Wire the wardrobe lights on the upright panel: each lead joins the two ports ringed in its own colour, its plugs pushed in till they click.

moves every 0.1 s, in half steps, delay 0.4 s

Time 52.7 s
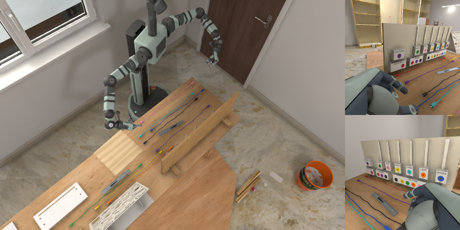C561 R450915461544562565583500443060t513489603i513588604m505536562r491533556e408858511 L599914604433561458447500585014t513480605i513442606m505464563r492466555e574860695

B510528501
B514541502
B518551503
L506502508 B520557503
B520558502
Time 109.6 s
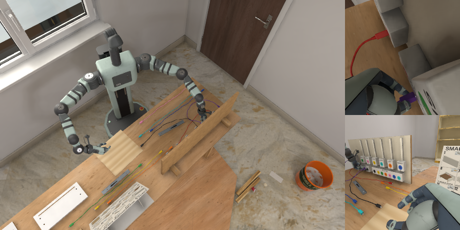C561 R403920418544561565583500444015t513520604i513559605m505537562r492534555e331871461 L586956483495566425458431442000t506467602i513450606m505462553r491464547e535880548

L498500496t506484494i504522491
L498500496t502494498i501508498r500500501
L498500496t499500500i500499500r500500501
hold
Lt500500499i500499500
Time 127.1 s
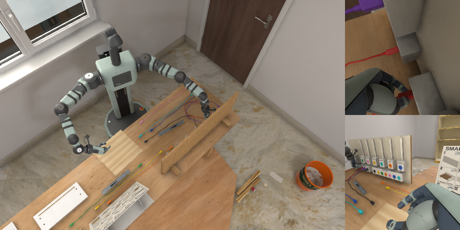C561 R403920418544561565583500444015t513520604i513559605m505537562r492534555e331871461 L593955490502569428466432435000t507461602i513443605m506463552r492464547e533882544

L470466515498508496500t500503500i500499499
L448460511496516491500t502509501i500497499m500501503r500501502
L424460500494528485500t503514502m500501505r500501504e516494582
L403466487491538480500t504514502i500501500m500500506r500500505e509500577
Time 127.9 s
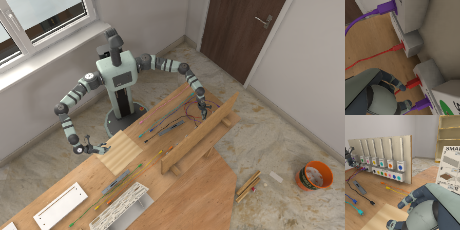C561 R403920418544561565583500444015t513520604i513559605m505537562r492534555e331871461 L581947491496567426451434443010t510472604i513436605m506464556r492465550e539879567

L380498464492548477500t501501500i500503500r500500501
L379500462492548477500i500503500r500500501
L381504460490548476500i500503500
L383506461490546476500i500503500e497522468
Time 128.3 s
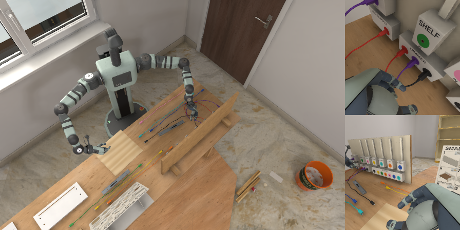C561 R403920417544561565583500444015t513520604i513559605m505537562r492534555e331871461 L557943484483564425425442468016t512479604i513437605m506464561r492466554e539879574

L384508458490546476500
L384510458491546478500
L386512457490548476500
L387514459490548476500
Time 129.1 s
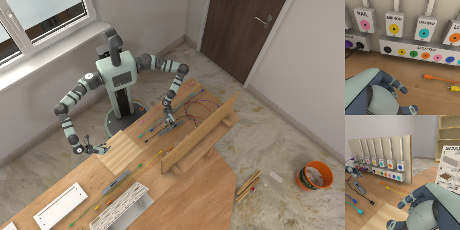C561 R403920417544561565583500444015t513520604i513559605m505537562r492534555e331871461 L508947466458566438410473534015t513480604i513441605m506464562r492466555e537886558

L439530480492536482500
L462524488494528485500
L481516495496516491500
hold
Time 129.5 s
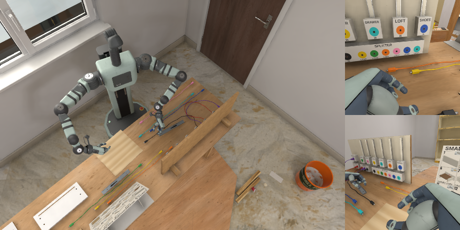C561 R403920417544561565583500444015t513520604i513559605m505537562r492534555e331871461 L487953458451572450423491563015t513480604i513441605m506464562r492466555e533892547

hold
hold
hold
hold
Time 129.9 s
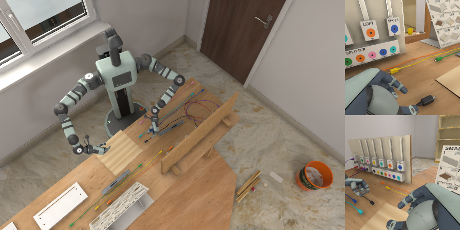C561 R403920417544561565583500444015t513520604i513559605m505537562r492534555e331871461 L479957455450575457434500576015t513480604i513441605m506464562r492466555e531894543

L502498504
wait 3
L488508488498502501500t500498500i500502500
L476520475t500497499i500504499
L472530471500504500500t500499500i500501500
L476534475500504500500t500498500i500502500
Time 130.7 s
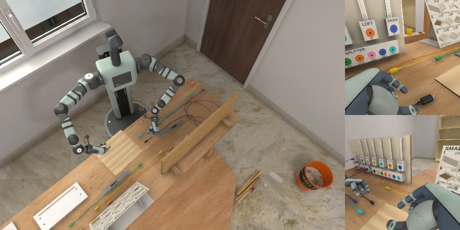C561 R403920417544561565583500444015t513520604i513559605m505537562r492534555e331871461 L479957455450575456434500575015t513480604i513441605m506464562r492466555e531894544

L484530483500504500500t501493499i501507499m500500498r500500498
L491524493t500499500i500502500m499500500r500501500
L495518498500502500500t500497500i500503500r500500501e489518496
L497514499t499499501i499500501m500500501r500500501
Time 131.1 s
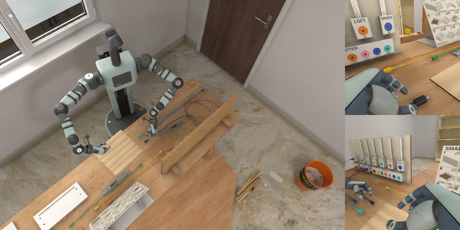C561 R403920417544561565583500444015t513520604i513559605m505537562r492534555e331871461 L475962450449574457436500577012t513478604i513444605m506464562r492466555e526898537

Li499498501
Lt500497500
Lt500495500i500498500
hold
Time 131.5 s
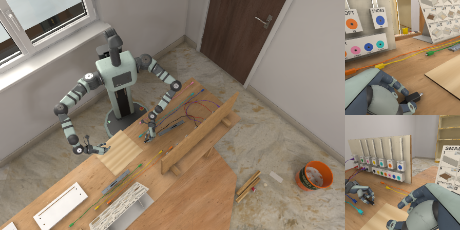C561 R403920417544561565583500444015t513520604i513559605m505537562r492534555e331871461 L473967448448575459438500578007t513475604i513447605m505464562r492467555e524901535

L501498502t500496500
L503486503t500496500
L507470506499496503500t499495500
L518452512500482511500
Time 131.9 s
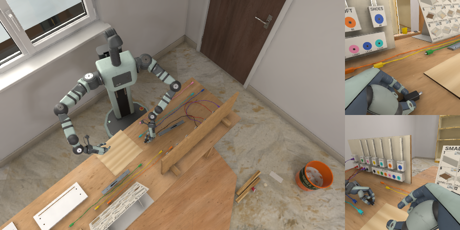C561 R403920417544561565583500444015t513520604i513559605m505537562r492534555e331871461 L473968448448575459438500578003t513471605i513446606m505464562r492466556e524901535

L529444518503466518500t500497499i501505499
L544446522503456523500t501492496i501512496m500500498r500500498
L557454526504452524500t502486494i503518494m500500497
L565468529505452526500t502484493i502517494r500500497e518498536
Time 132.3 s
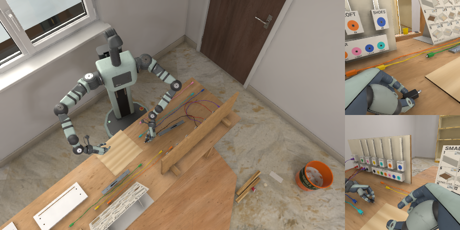C561 R403920417544561565583500444015t513520604i513559605m505537562r492534555e331871461 L474962448448573456434498575001t513467605i513444606m505464562r492466556e526899537

L569474529505450526500m500500497e515504535
L571482528505450526500m500500497r500500498
L573486528502450525500r500500498
L577492528502450525500m500500497r500500498
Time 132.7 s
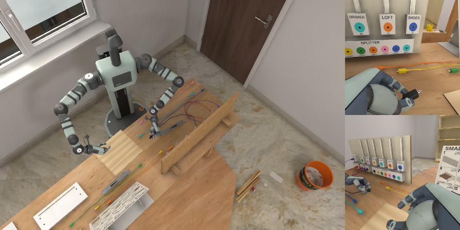C561 R403920417544561565583500444015t513520604i513559605m505537562r492534555e331871461 L486952453453565441414483549000t513467604i513447605m506463560r492466554e531896544

L577496528505450526500
L580498524506450528500m500500497r500500498
L581502522505450526500
L583504521505450526500e502500506
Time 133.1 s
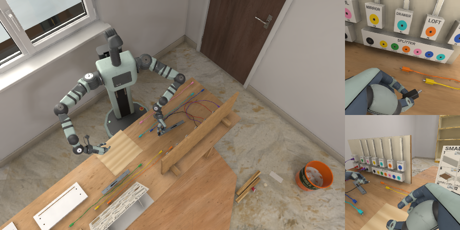C561 R403920417544561565583500444015t513520604i513559605m505537562r492534555e331871461 L501949458465559427408465516000t513467604i513447605m506463557r492466551e533896550

L582506519505450526500m500499498r500499498
L582508515505450526500
L585510509504450524500
L586512502504450524500
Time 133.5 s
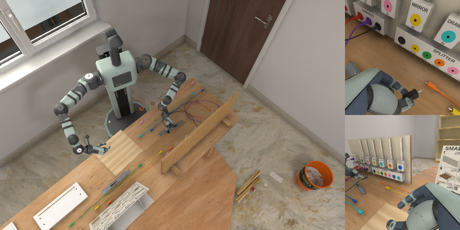C561 R403920417544561565583500444015t513520604i513559605m505537562r492534555e331871461 L518949463482556419416448482000t513467604i513447605m506463554r492466549e534895552

L583514495504452524500r500499499
L573514488503460523500
L560514483503470516500
L542510482501484508500
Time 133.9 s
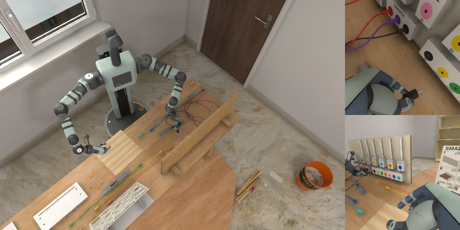C561 R403920417544561565583500444015t513520604i513559605m505537562r492534555e331871461 L537952465501557418439435454000t513467604i513447605m506462552r492465548e534894550

L524506485
L512500493e493508490
L504498498499500498500
hold
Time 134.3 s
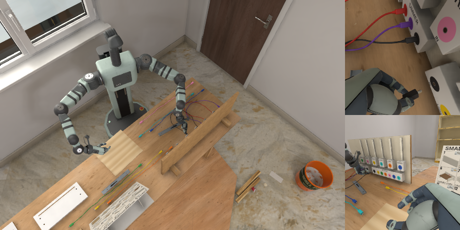C561 R403920417544561565583500444015t513520604i513559605m505537562r492534555e331871461 L550955462512559420459430441000t513467604i513447605m506462552r492464547e532893544

hold
hold
hold
hold
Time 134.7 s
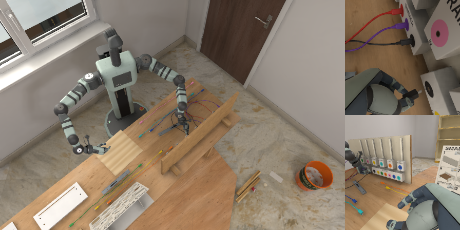C561 R403920417544561565583500444015t513520604i513559605m505537562r492534555e331871461 L552955460513559420459430441000t513467604i513447605m506462552r492464547e531894543

L499500503
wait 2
L499498503
hold
L500498500501502502500
L506498498502504504500
L510498493502506506500
L512498493504508505500
L508498494503506503500
